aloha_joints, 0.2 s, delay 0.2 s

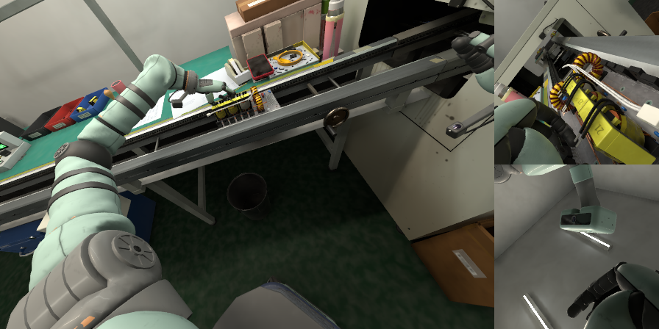R joints 86 37 -45 67 -134 -98 -139, 606 -7 959, 11 88 47, -84 -17 52, 9, tips 13 24 104, 13 55 105, 6 36 62. L joints 30 90 4 84 141 -72 -31, 599 456 789, 17 -10 -98, -69 70 -19, 11, tips 14 -22 91, 15 -56 92, 5 -37 63. Torso joints 45. Camera 289 55 1102, 35 50 -79, 55 -79 -27
[0.528, 1.576, 0.073, 1.467, 2.454, -1.249, -0.539, 0.14, 0.014, -0.022, 0.091, 0.015, -0.056, 0.092, 0.005, -0.037, 0.063, 1.495, 0.650, -0.791, 1.177, -2.347, -1.710, -2.422, 0.11, 0.013, 0.024, 0.104, 0.013, 0.055, 0.105, 0.006, 0.036, 0.062, 0.045]

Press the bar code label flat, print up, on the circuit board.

[0.538, 1.566, 0.058, 1.478, 2.435, -1.234, -0.535, 0.14, 0.015, -0.022, 0.091, 0.015, -0.056, 0.092, 0.005, -0.037, 0.063, 1.495, 0.650, -0.791, 1.177, -2.347, -1.710, -2.422, 0.11, 0.013, 0.025, 0.104, 0.013, 0.056, 0.105, 0.006, 0.036, 0.062, 0.045]
